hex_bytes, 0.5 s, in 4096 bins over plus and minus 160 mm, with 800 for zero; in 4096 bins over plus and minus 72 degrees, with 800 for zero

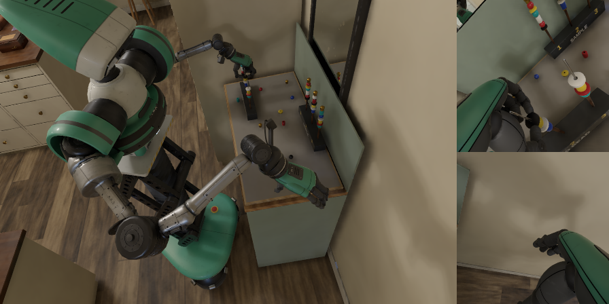R 91 707 391, 0 100 0, 97 0 -23, 96, tips 15 -12 123, 21 106 124, 4 106 125, -13 107 122, -28 104 102. L -45 892 1139, 0 100 -1, -100 0 7, 10, tips 17 -27 106, 18 -62 108, 7 -44 69, -10 -41 61, -22 -40 56. Base. Camera 1865, -11 78 61, 99 14 0

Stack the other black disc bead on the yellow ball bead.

8008008008008008000008008008008008008008008008008008008008008008008017FB767800802801D7D7FB83D80E7FC7AA809800800800800800800800800800800800800
